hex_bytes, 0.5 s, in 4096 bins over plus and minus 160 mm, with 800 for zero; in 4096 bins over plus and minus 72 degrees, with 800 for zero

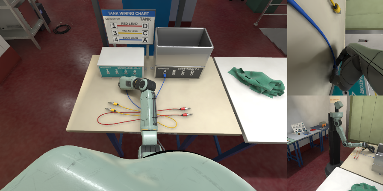R -104 736 633, -1 64 77, -100 -1 0, 1, tips 22 41 128, 24 71 130, 8 52 85, -13 48 75. Base. Head 39 55. Camera 742, 0 81 58, 100 0 0

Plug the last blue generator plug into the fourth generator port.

7F080376B800800800FFF7F87C68257F88298288017FE7C18008147C4800800800800800
